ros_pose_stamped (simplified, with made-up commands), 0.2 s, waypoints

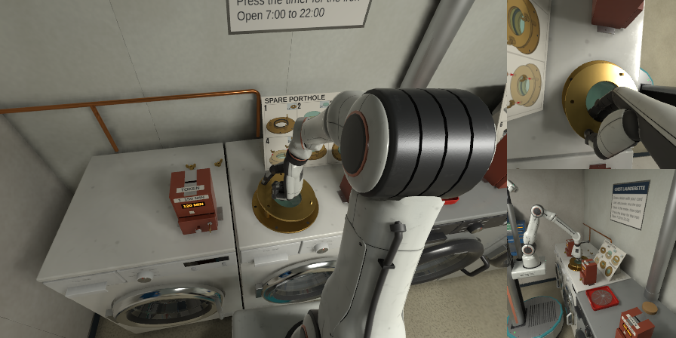R 575 46 931, 36 69 -63, -36 -52 -78, 11, tips 22 60 171, 34 94 179, 8 89 179, -14 61 80, -31 59 72. Base. Head -6 46. Camera 22 147 1587, 69 -7 -72, -10 -99 0
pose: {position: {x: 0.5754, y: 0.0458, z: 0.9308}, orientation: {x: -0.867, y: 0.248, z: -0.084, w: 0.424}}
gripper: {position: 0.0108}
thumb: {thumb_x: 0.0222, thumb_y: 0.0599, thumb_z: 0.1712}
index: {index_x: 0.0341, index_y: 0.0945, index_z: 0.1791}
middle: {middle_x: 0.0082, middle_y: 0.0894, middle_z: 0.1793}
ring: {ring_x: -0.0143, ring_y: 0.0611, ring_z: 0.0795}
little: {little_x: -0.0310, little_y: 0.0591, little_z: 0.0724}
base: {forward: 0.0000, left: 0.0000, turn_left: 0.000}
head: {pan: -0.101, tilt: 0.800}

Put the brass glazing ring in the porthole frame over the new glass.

pose: {position: {x: 0.5752, y: 0.0484, z: 0.9318}, orientation: {x: -0.881, y: 0.247, z: -0.079, w: 0.395}}
gripper: {position: 0.0151}
thumb: {thumb_x: 0.0222, thumb_y: 0.0569, thumb_z: 0.1722}
index: {index_x: 0.0339, index_y: 0.0962, index_z: 0.1790}
middle: {middle_x: 0.0082, middle_y: 0.0914, middle_z: 0.1793}
ring: {ring_x: -0.0149, ring_y: 0.0611, ring_z: 0.0796}
little: {little_x: -0.0302, little_y: 0.0586, little_z: 0.0731}
base: {forward: 0.0000, left: -0.0001, turn_left: 0.000}
